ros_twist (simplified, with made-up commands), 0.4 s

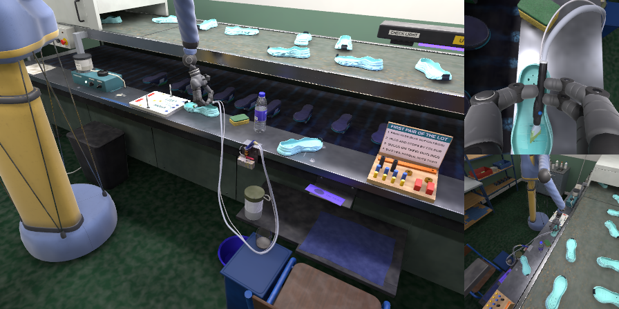R 253 -885 815, -20 -36 -91, -88 48 0, 6, tips 0 -16 158, 15 12 159, -15 12 159. Base. Camera -1387 -1118 1562, 83 4 -55, 6 -100 1

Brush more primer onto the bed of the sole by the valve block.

twist: {linear: {x: -0.029, y: -0.090, z: 0.002}, angular: {x: 0.00, y: 0.00, z: 0.00}}
gripper: {position: 0.000}
thumb: {thumb_x: 0.000, thumb_y: 0.000, thumb_z: 0.000}
index: {index_x: 0.000, index_y: 0.000, index_z: 0.000}
middle: {middle_x: 0.000, middle_y: 0.000, middle_z: 0.000}
cmd_vel: {linear: {x: 0.000, y: 0.000}, angular: {z: 0.000}}
